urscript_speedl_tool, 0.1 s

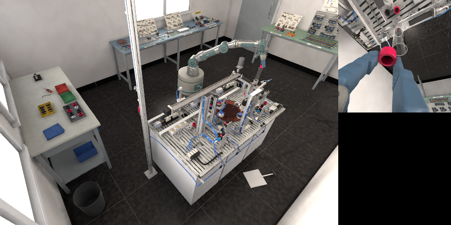R 1034 1021 1879, 36 93 3, 12 -8 99, 37. Base. Camera 2240, 0 68 73, 100 0 0

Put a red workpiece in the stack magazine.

speedl(in_tool([0.007, 0.085, 0.078, 0.01, 0.07, 0.00]), a=5)
rq_move(166)
set_base([0.000, 0.000, 0.00])
